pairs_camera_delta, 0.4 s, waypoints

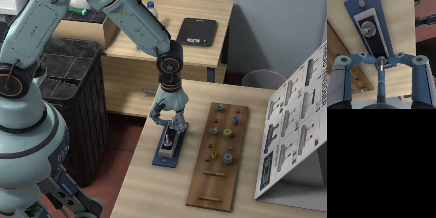R 29 48 1641, 5 75 66, -48 -57 67, 30, tips 0 -23 132, 20 11 132, -20 11 133. Base. Camera 1182, -4 -74 -67

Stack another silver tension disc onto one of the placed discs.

position x=+21 y=-41 z=-16 grip=+1 thumb thumb_x=+0 thumb_y=+0 thumb_z=+0 index index_x=+0 index_y=+0 index_z=+0 middle middle_x=+0 middle_y=-1 middle_z=+0 | base forward=+0 left=+0 turn_left=+0.0
